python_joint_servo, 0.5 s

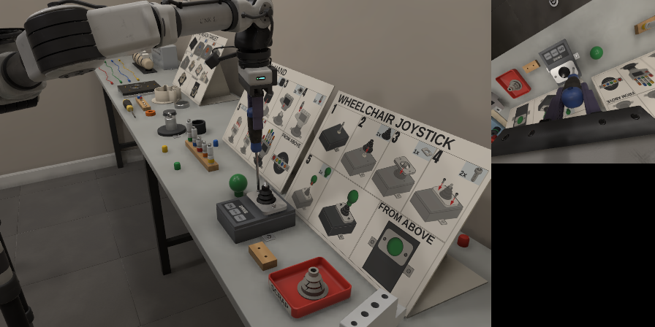R joints 85 109 -88 97 109 -89 35, 664 -290 234, 0 0 -100, 38 92 0, 31. Torso joints 653. Base. Camera 172 -988 541, 50 75 -43, 82 -57 -4
arm.servo_j([1.481, 1.898, -1.540, 1.696, 1.903, -1.558, 0.610])
arm.gripper.move(0.031)
torso.move(0.653)
base.move(0.000, 0.000, 0.000)

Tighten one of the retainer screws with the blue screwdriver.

arm.servo_j([1.477, 1.902, -1.548, 1.695, 1.906, -1.549, 1.757])
arm.gripper.move(0.022)
